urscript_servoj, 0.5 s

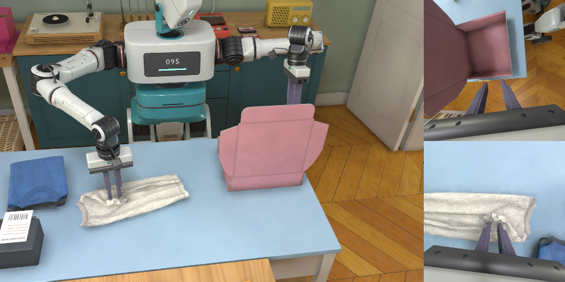R joints 102 37 -105 82 -79 84 -146, 535 -225 794, 0 0 -100, 17 -99 0, 18. L joints 142 82 -109 117 104 -106 -55, 368 396 961, 21 0 -98, -98 1 -21, 37. Torso joints 209. Base. Camera 1535 -118 1788, -77 15 -62, 16 99 4
servoj([1.7832, 0.6507, -1.8408, 1.4373, -1.3864, 1.4584, -2.5569]) # right
rq_move(219) # right
servoj([2.4815, 1.4368, -1.9058, 2.0355, 1.8134, -1.8481, -0.9599]) # left
rq_move(181) # left
set_torso([0.209])
set_base([0.000, 0.000, 0.0000])

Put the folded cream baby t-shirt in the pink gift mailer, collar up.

servoj([1.7458, 0.5397, -1.8245, 1.2327, -1.3787, 1.4678, -2.6459]) # right
